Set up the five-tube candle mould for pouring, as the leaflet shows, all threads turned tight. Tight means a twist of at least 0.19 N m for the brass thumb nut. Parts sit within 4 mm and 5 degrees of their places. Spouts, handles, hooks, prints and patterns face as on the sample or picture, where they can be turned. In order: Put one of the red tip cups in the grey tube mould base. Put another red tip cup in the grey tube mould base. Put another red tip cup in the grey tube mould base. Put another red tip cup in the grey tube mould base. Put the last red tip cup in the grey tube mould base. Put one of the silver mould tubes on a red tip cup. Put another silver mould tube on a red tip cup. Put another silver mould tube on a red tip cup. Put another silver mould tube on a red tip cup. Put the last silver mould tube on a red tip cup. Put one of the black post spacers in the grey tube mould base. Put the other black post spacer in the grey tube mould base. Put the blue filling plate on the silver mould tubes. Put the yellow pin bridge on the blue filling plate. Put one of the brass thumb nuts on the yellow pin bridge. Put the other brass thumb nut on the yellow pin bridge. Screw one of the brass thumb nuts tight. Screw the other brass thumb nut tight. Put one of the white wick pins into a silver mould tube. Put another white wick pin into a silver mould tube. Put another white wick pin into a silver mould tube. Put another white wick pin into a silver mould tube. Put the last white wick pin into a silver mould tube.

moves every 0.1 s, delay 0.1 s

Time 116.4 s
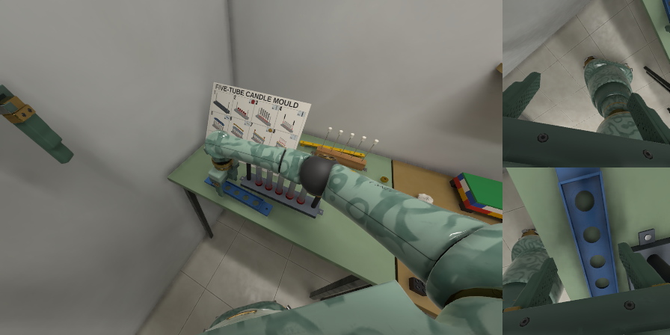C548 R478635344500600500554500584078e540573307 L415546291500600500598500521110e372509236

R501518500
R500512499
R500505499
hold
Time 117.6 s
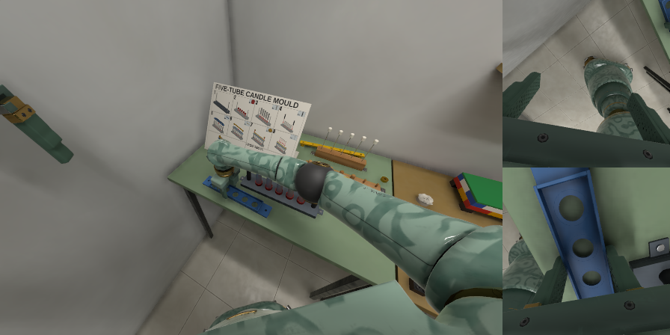C548 R479643345500600500554500584048e538575305 L415546291500600500598500521110e372509236

R500468500
R500458500
R501451500
R504448500
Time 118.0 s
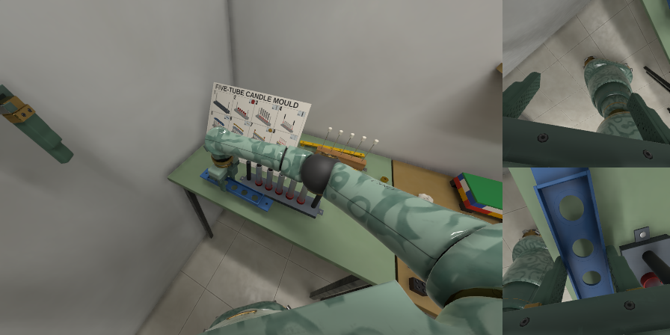C548 R479626345500600500554500584048e542569309 L415546291500600500598500521110e372509236

R510449500
R517451500
R526456500500499500500
R535462500500498500500
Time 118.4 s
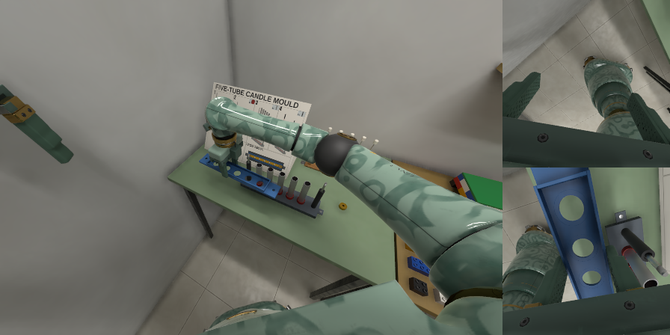C548 R484608345499600501554500584048e548562313 L415546291500600500598500521110e372509236

R543471501499497499500
R547478501499497499500
R548484500499498500500
R548487500499498500500
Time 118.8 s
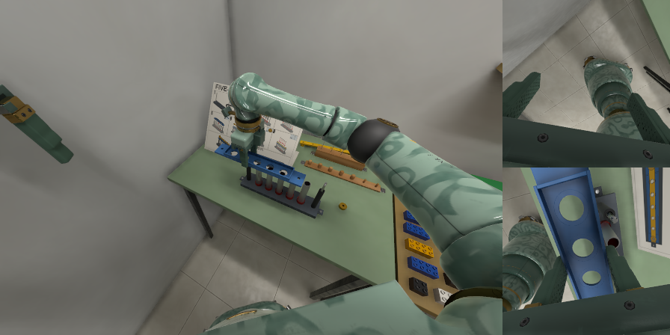C548 R502597345500600501551500586048e565555316 L415546291500600500598500521110e372509236

R543491500499498499500
R535495500499498499500
R525499500
R516500499
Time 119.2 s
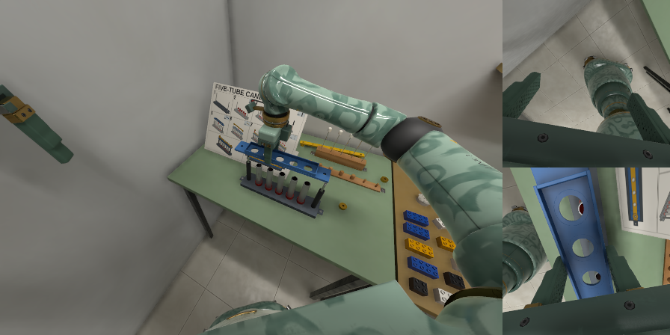C548 R519594345500600500548500588048e581553314 L415546291500600500598500521110e372509236

R508500499500500500500
hold
hold
hold
hold
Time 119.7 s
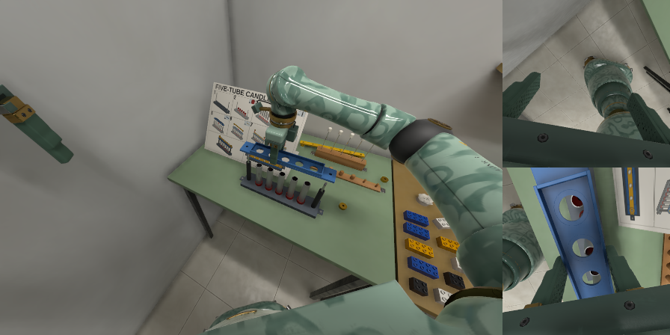C548 R522594344500600500548500588048e585553312 L415546291500600500598500521110e372509236

R501506501500501499500
R502514502500502499500e498513498
R502517501
R501515500500501500500
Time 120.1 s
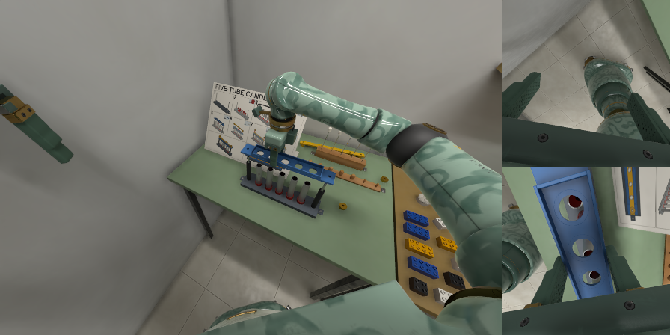C548 R522599345500600500550500587048e584557311 L415546291500600500598500521110e372509236

R500513500
R500512499
R500511499
R501510499
